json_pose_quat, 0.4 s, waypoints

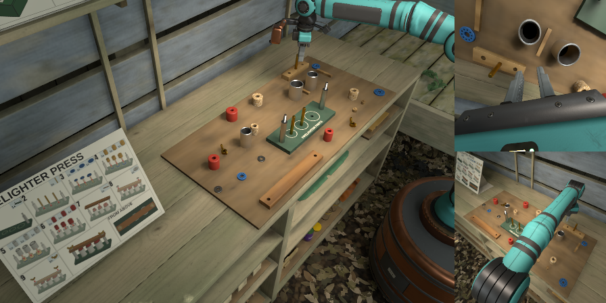R 841 -159 155, 0 0 -100, -32 95 0, 26. Camera 513 1213 960, 31 -64 -70, -90 -44 0
{"arm": {"position": [0.841, -0.159, 0.155], "rotation": [0.001, -0.163, 0.987, 0.001], "gripper": 0.026}}

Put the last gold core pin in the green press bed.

{"arm": {"position": [0.877, -0.253, 0.136], "rotation": [0.001, -0.177, 0.984, 0.000]}}
